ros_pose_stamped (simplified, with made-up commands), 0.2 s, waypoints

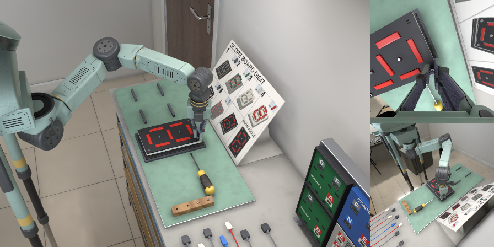R 761 -67 67, 0 0 -100, 91 -42 0, 8. Base. Camera 333 -1082 1115, 26 69 -67, 94 -34 0
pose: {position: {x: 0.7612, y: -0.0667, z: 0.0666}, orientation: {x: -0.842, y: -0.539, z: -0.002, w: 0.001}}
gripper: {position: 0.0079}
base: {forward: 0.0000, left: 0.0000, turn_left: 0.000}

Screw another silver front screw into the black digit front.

pose: {position: {x: 0.7643, y: -0.0699, z: 0.0666}, orientation: {x: -0.954, y: -0.299, z: -0.002, w: 0.000}}
gripper: {position: 0.0000}
base: {forward: -0.0003, left: -0.0004, turn_left: 0.000}
